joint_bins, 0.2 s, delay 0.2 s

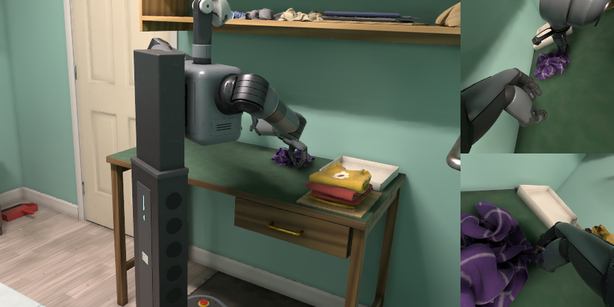R joints 63 0 -77 59 32 -99 125, 591 77 19, 1 0 -100, 61 -79 0, 0, tips 17 44 121, 24 57 124, 6 58 124, -13 52 121. L joints 71 103 -91 117 110 -29 -23, 519 362 130, 0 0 -100, -78 63 0, 34, tips 17 -21 123, 26 -72 124, 6 -72 125, -15 -73 121. Torso joints 658. Base. Camera -755 -1310 637, 55 78 -29, 82 -57 3

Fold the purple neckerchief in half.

124 135 130 144 126 120 130 0 128 128 128 128 128 128 128 128 128 128 128 128 128 128 128 128 128 128 128 90 128 128 128 128 128 128 128 128 128 128 128 128 128 128 128 128
